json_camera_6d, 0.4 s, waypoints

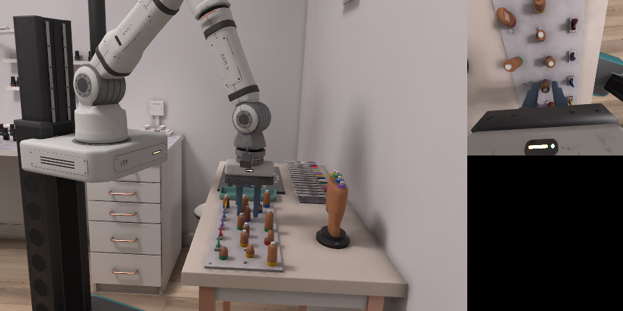R 33 132 941, -4 97 22, -100 -5 4, 27. Base. Camera 361, 3 -97 -22
{"arm": {"position": [0.033, 0.132, 0.941], "rotation": [-0.050, 0.219, -0.974, -0.998, -0.046, 0.041], "gripper": 0.027}, "base": [0.000, 0.000, 0.000]}

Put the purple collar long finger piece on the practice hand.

{"arm": {"position": [0.033, 0.132, 0.941], "rotation": [-0.050, 0.219, -0.974, -0.998, -0.046, 0.041], "gripper": 0.000}, "base": [0.000, 0.000, 0.000]}
